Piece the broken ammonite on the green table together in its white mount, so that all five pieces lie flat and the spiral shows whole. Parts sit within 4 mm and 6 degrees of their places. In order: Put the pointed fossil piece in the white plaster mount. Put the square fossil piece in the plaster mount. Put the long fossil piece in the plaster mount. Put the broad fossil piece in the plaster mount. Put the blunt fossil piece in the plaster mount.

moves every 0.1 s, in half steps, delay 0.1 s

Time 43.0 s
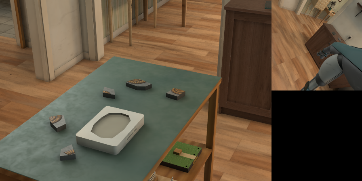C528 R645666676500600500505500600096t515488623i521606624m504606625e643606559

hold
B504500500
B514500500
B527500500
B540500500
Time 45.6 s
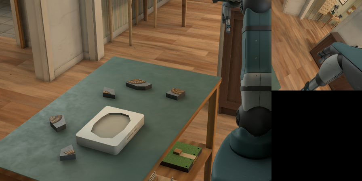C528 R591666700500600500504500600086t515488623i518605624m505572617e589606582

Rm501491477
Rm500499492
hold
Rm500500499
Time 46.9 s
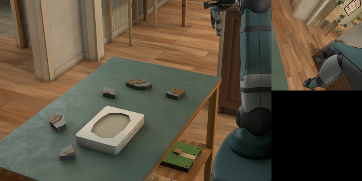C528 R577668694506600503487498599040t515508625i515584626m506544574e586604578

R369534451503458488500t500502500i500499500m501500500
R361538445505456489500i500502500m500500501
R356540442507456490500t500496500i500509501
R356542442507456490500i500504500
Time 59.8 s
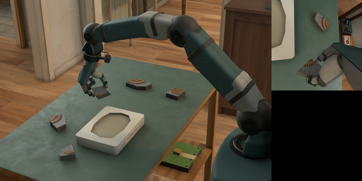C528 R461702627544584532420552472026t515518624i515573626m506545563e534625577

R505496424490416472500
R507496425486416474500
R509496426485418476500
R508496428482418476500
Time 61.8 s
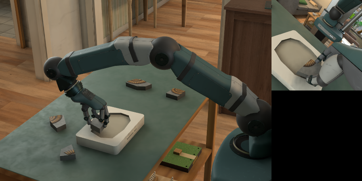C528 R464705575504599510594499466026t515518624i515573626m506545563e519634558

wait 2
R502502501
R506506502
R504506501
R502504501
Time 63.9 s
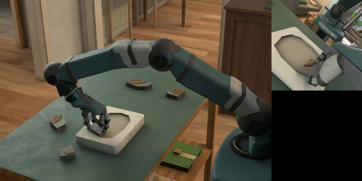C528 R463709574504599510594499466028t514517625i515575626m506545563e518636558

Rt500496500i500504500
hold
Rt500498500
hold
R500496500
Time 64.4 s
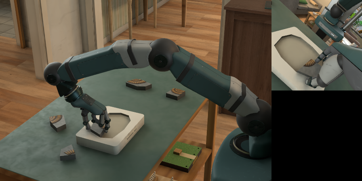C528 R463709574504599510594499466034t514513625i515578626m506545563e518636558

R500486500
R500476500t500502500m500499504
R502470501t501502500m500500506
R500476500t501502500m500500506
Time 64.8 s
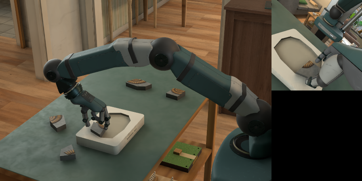C528 R463705574504599510594499466033t514513625i515578626m506544565e518635558

R500488500m500500506
Rm500499505
hold
Rm500500502
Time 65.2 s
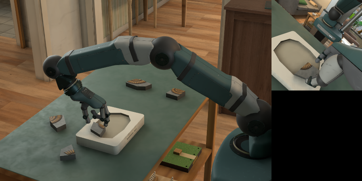C528 R463703574504599510594499466031t515515625i515579626m506543573e519634558

R503496502502502501500t500494500i500507500
R507488507505508503500
R517484514512516508500
R526486522520528513500
R538488533527542521500
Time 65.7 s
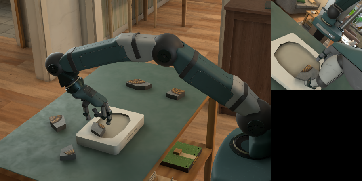C528 R466701577501599516591505458040t515509625i515585626m506544574e524627558

R549490542532556524500
R559494552534568528500
R567498565535576531500
R575498572532582531500
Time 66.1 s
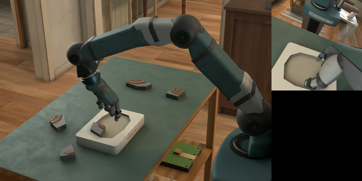C528 R476699587496591541561534429041t515509625i515585626m506544574e541612559

R575500575529586532500
R572502575526590532500
R574502576524594533500
R574504579520594535500
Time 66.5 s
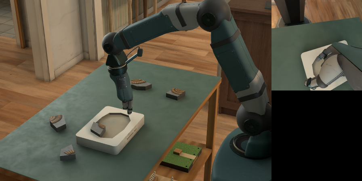C528 R491699602506582557506556418041t515509625i515585626m506544574e555605560

R573504581519594537500
R572506582516596537500
R573508585514596541500
R574508586514594543500
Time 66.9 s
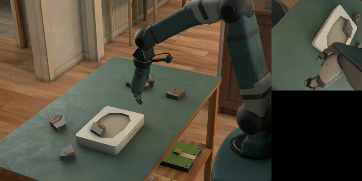C528 R509701622528579555432557453041t515509625i515585626m506544574e572600558

R577508586515592546500
R575510582514588548500
R568510575514580548500
R558512561511568544500
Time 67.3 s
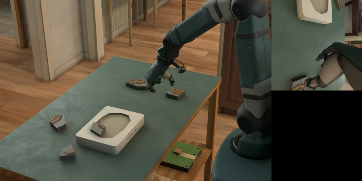C528 R525703638533585541406529515041t515509625i515585626m506544574e579598557

R548514547510554538500
R536516536507538529500
R525518524505524518500
R515516513503512509500
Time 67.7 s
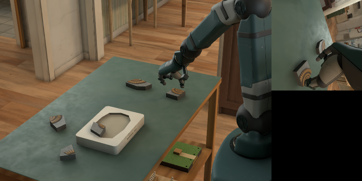C528 R533705646525590536413505548041t515509625i515585626m506544574e580599558

R506508506502504504500
hold
hold
hold
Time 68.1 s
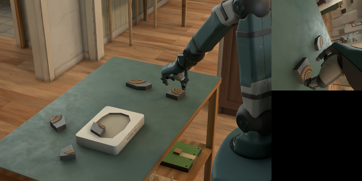C528 R534708648523591536415500553041t515509625i515585626m506544574e579599559

R503512502500500500500
R504524505
R504530505500502500500
R503530502t501506500i501497500
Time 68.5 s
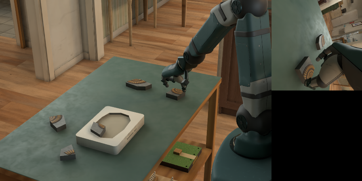C528 R535712648523591535416500554041t515509625i515585626m506544574e578600562

R503526502
R502522501t500505500
R500512500t500499500i500497500
R500504500i500496500
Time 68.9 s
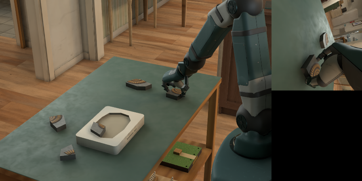C528 R535716649523591535416500554034t515514625i516582626m506544574e576601566

Ri500496500
Ri500495500
Rt500502499i500497499
Rt500507499i500494499m500500498
Rt500511499i500491499m500500497
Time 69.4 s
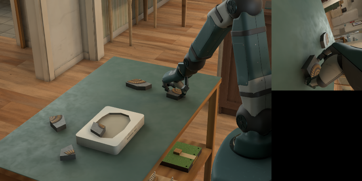C528 R535716649523591536416500554033t515513624i515578625m506544574e576601566

R500498500498504503500m500500497
R501498503494510506500t500512499i501489498m500500497
R501498506486520510500i501488498m500500497
R501498506480530515500m500500497
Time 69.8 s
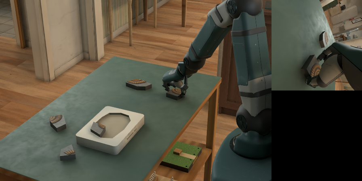C528 R535716649522593529420500561031t515514624i515577625m506544570e576601566

R502498504478536519500t501512499m500500497
R504498505478538522500
R504498505480540523500m500500497
R505498503483542525500
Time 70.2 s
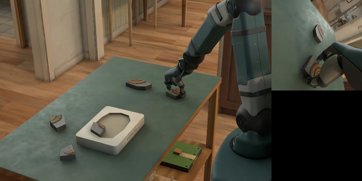C528 R535716649512599509440500580031t514514624i515577625m506544566e576601567

R505500503485542526500i501489499m500500497
R506500502488542525500
R506500502489540527500
R506500502491540528500m500501499
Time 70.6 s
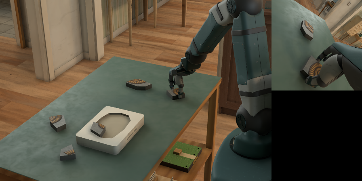C528 R536716649496600499465500594031t515515624i515577626m506544563e577601568

R507500500493540529500
R507500500494540530500
R508502498498540532500
R507502497499538533500
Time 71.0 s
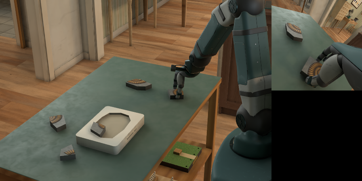C528 R536716649471596499498500600031t515515624i515577626m506545563e578601567

R507502497503536536500
R507504497505534535500
R507504497505530535500
R505504496506526533500
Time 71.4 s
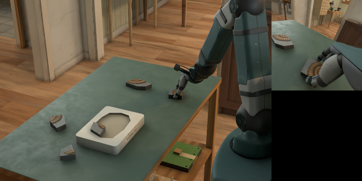C528 R536716649448585512523500597031t515515624i515577626m506545563e578601568

R505502496507520526500
R504502498506512516500
hold
R500500500501502503500
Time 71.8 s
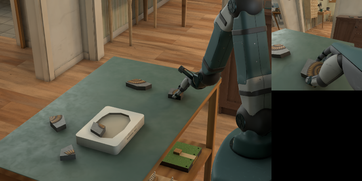C528 R537716649439577521533500594031t515515624i515577626m506545563e577602570

hold
R500500500500500500500
Rt501508499i501491499
Rt500503500i500497500
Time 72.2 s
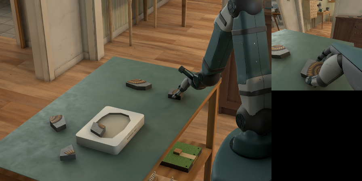C528 R537716649439576521533500594032t515515624i515577626m506545563e577602570

Rt500499500i500501500
Rt500497500i500503500
Rt500496500i500505500
hold
Rt500499500m500499503
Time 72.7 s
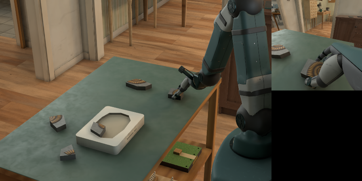C528 R537716649439576521533500594038t515510625i515582626m506545563e578602570

Rm500499506
R500498500m500500506
R500492500t500501500m500500506
R500484500m500500505
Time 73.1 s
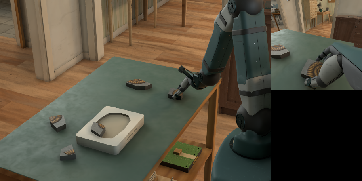C528 R537716649439576521533500594038t515511624i515583626m506544570e578601569

R500478500m500499504
R500474500501498498500t501496500i501504500
R497474501503490488500
R496476499508478474500t500496500m500500501
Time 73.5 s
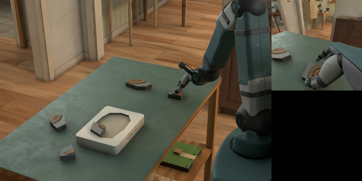C528 R537711649441578520530498595041t515508625i515586626m506543574e580600564

R493476500514460454500
R490476501520444439500
R488480497524434429500
R486484495526430429500
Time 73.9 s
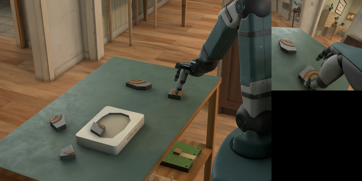C528 R536707649471595516488480597043t515507625i516587626m506543574e581599558

R486490493526426429500
R487496491526426429500
R488500489527426431500
R490506491526430436500
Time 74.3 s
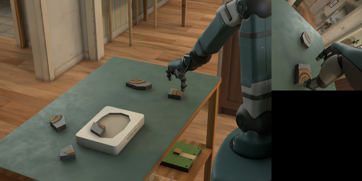C528 R536705648507596527436483575043t515507625i516587626m506543574e581598557

R493510493521444451500
R496514495514464468500
R498510496508482484500
hold
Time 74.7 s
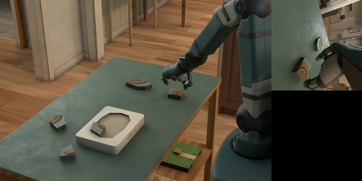C528 R535707647523585547411500545043t515507625i516587626m506543574e580599558

hold
hold
R502512501504496498500
R503524502511490495500
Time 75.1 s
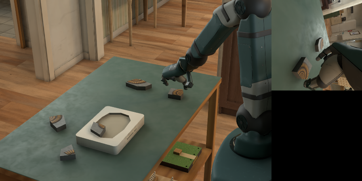C528 R535708647523584548410500544043t515507625i516587626m506543574e580599558

R502530504513490495500
R501530503512492496500t500505500i499497500
R502528501508494496500
R500520500504496498500i500497500
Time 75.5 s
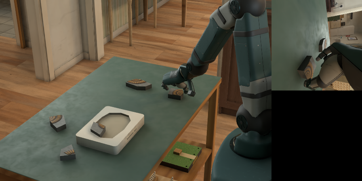C528 R536714648523579556408500538039t515510625i515584626m506543574e577600564

R500510500t500504500i500496500
hold
Rt500498500i500496500
Rt501501500i501499500
Rt501505499i501495499m500500498
Rt501510499i501491499m500500497
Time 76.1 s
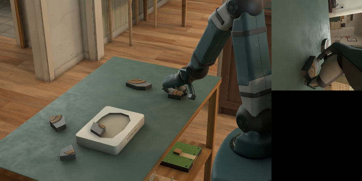C528 R536716648523579557407500538034t515513624i515580625m506543572e576600565

Rt500510499i500491499m500500497
R500500500496504502500t500511499i500489499m500500497
R501498503489510505500m500500497
R499496504479518510500t501511499i501489499m500500497
R500496507471526514500m500500497
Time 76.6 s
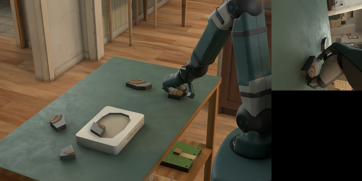C528 R536716648524584548410500544034t515513624i515580625m506543569e576600565

R500496507469532518500
R500498507471536519500m500500497
R503498507474538521500
R504498505475540522500m500500497
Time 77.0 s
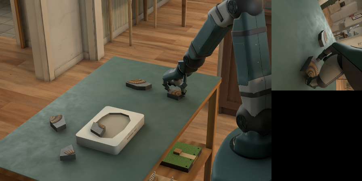C528 R535716649521594526422500563034t515513624i515580625m506543566e576601565

R504498505479540524500
R504498505482540524500
R506498506483542525500m500502499
R507500504485542526500
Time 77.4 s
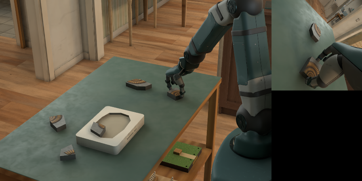C528 R536715649509599506445500584034t515513624i515580625m506543563e577601567

R506500502488542525500
R506500502489542527500
R506500502491542528500
R507500500493540529500
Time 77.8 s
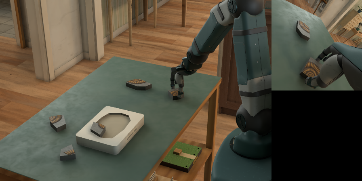C528 R536715649487599497478500597035t515513624i515580625m506545563e578601567

R507502500497538529500
R507502500498536528500
R506500499499526523500
R503500499501516513500
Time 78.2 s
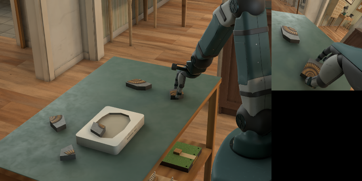C528 R536715649468595500501500600035t515513624i515580625m506545563e578601566

R500492500501498498500
R497482501498482484500
R494470501502468472500
R494466501504460469500
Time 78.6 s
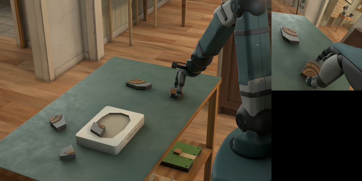C528 R536712649475597498492500600035t515513624i515580625m506545563e579600564

R494476501503472478500
hold
hold
R500500500500500500500
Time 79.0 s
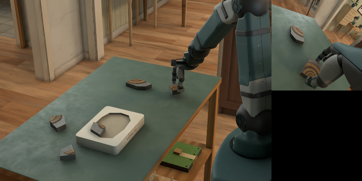C528 R536709649485599497480500598035t515513624i515580625m506545563e579600563

R499498497
R491492492500496500500
R477486480500494500500
R456484461500488500500
R435484442500480500500
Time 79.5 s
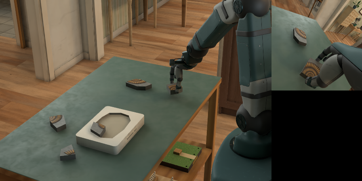C528 R531707645485599496474500597035t515513624i515580625m506545563e580599559

R413482422500472500500
R397482406499466502500
R386482397499464502500
R381484393499462502500
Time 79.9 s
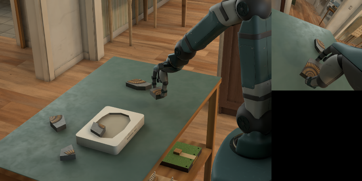C528 R515704630487599494456500590035t515513624i515580625m506545563e580598554

R380484392499462502500
R379486390499462502500
R380490388499464502500
R385492391499466502500
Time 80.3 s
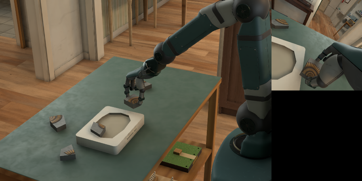C528 R488701606489599490430500572035t515513624i515580625m506545563e575598552

R398494405499470502500
R417498420499478502500
R441502441498486503500
R464506461499492502500
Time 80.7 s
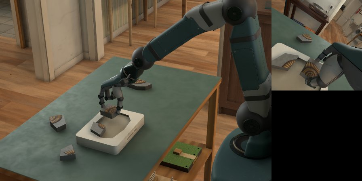C528 R471701590491599487419500559035t515513624i515580625m506545563e568600553

R482504480499496502500
R491500492
hold
hold
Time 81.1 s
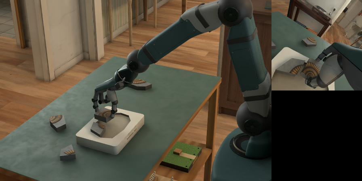C528 R469701588490599487418500558035t515513624i515580625m506545563e566600553

R501504498
R504508498
R503512499
R501514498
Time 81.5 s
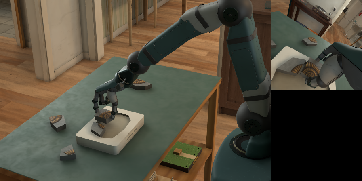C528 R469703587490599487418500558035t515513624i515580625m506545563e566600553

R499518497
R498520496
R499518497
R498512499
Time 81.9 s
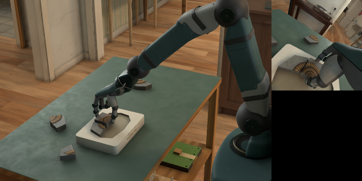C528 R469707587490599486418500557035t515513624i515580625m506545563e563601554

R500506500
R498504499
R497502501
R496500499
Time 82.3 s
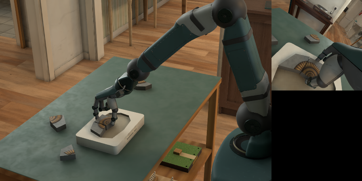C528 R468709587490599486418500557035t515513624i515580625m506545563e562602554

R497500501
R500502500
hold
hold
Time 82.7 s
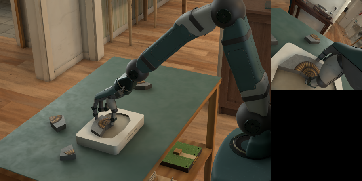C528 R468709587490599486418500557035t515513624i515580625m506545563e562602554

hold
R500500500t500506500i500494500
Rt501500500i500499500
R500500500500500500500t500498500i500502500
Rt500496500i500504500
Rt500496500i500504500
Rm500500501
Rm500499505
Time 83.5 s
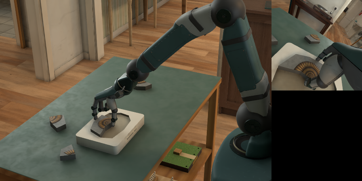C528 R468709587490599486418500557042t515508624i515585625m506545563e562602554

Rm500498507
R500494500m500498508
R500486500m500500506
R500478500
